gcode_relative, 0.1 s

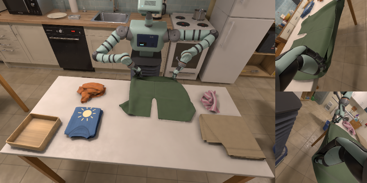R 365 -64 846, -11 0 -99, 9 100 -1, 0, tips 13 33 105, 18 44 105, 5 45 105. L 364 261 847, -6 5 -100, -78 62 8, 0, tips 13 -39 102, 19 -47 106, 2 -44 104. Base. Camera 1355 -2 1610, -72 -4 -70, -8 100 2

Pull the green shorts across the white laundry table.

T1 G91 G1 X-4.4 Y-0.9 Z-2.6 A0.1 B0.6 C0.2 S0.0
T2 G91 G1 X-3.7 Y-0.5 Z-2.0 A0.6 B0.8 C-1.2 S0.0
